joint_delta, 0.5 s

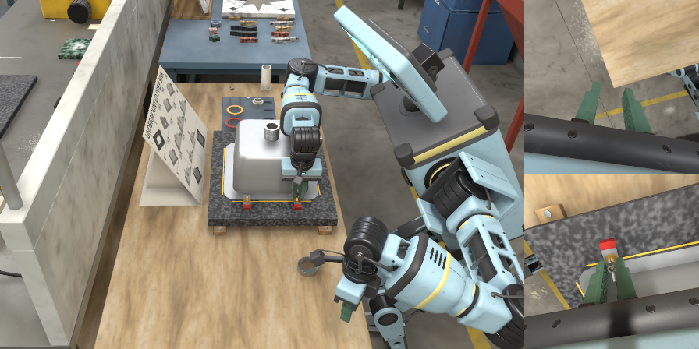R joints 128 11 -94 103 -86 91 3, 428 7 91, 0 -8 -100, 100 0 0, 13. L joints 148 92 -95 116 99 -108 -6, 371 486 190, 0 0 -100, -53 -85 0, 31. Torso joints 318. Base. Camera 608 1119 1076, -5 -77 -63, -100 4 3

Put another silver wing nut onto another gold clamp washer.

R496501497500496497499488 B500500500
